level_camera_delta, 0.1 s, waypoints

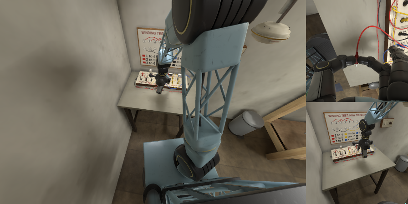R 71 638 590, 3 100 7, 39 -8 92, 2, tips 0 -15 157, 30 98 175, 0 11 159, -30 100 175. Base. Camera 787, 0 81 59, 100 0 0

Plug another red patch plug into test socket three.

R430490530511425500498t500512493i500496502m500480486r500500500
